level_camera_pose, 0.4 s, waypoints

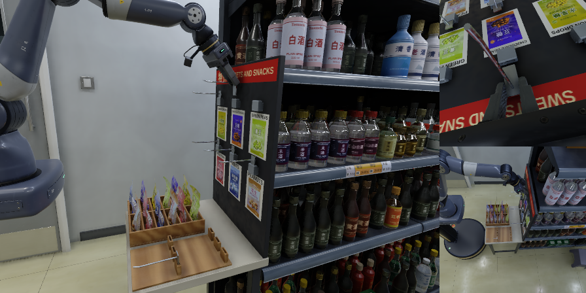R 44 -39 806, 59 77 25, -38 0 92, 21. Camera 1203, 1 22 98, 100 -3 0
R511490452559577525462500592021

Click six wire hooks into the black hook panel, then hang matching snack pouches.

R512495452560577524462501592012
